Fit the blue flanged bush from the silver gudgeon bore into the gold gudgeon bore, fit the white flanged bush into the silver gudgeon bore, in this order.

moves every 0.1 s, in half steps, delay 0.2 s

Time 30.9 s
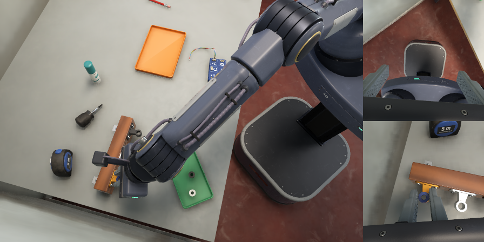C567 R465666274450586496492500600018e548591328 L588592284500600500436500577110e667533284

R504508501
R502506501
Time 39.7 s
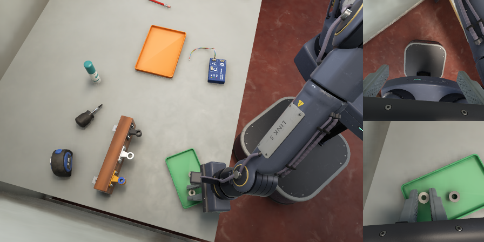C567 R511681269450586496492500600017e574575316 L589592284500600500436500577110e667533284

R472412516
R444434531
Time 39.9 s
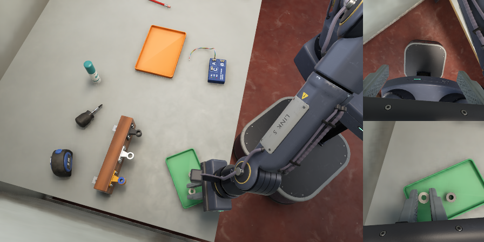C567 R511675269450586496492500600017e574572318 L589592284500600500436500577110e667533284

R417464543
R405486550
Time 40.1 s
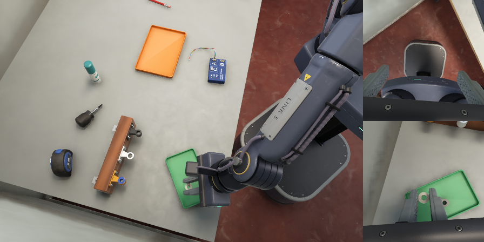C567 R507665271450586495492501600017e573566323 L589592284500600500436500577110e667533284

R405494550
R407498550500500500500
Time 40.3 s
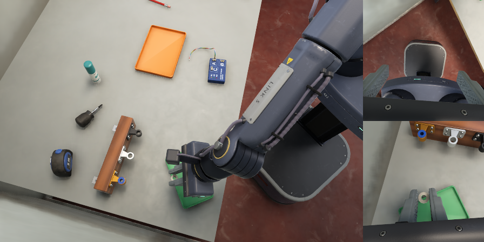C567 R497663276450586496492500600017e568565327 L589592284500600500436500577110e667533284

R409500549
R422504543
